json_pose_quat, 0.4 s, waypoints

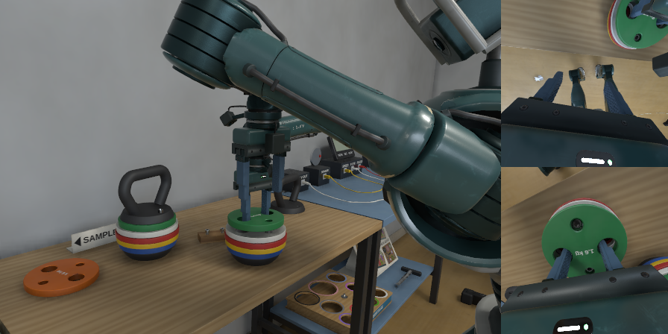R 478 -130 110, -1 -1 -100, 37 93 -1, 53. L 389 32 228, 0 -1 -100, -37 -93 1, 78. Base. Camera 93 659 412, 45 -87 -20, -89 -46 3
{"right": {"position": [0.478, -0.130, 0.110], "rotation": [0.004, -0.190, -0.982, 0.004], "gripper": 0.053}, "left": {"position": [0.389, 0.032, 0.228], "rotation": [0.007, 0.982, -0.188, -0.001], "gripper": 0.078}, "base": [0.000, 0.000, 0.000]}

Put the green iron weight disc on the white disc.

{"right": {"position": [0.479, -0.130, 0.099], "rotation": [-0.002, -0.194, -0.981, 0.002], "gripper": 0.043}, "left": {"position": [0.388, 0.033, 0.229]}, "base": [0.001, 0.000, -0.001]}
